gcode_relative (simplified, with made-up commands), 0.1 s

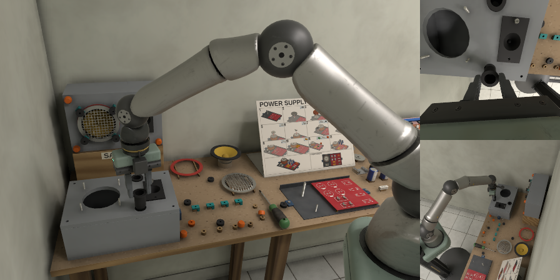R 663 10 176, 0 0 -100, -73 -69 0, 36. Base. Camera 295 597 670, 26 -85 -45, -95 -31 4

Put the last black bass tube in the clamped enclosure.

G91 G1 X-0.9 Y0.4 Z-1.0 A0.0 B0.0 C0.0 S0.0
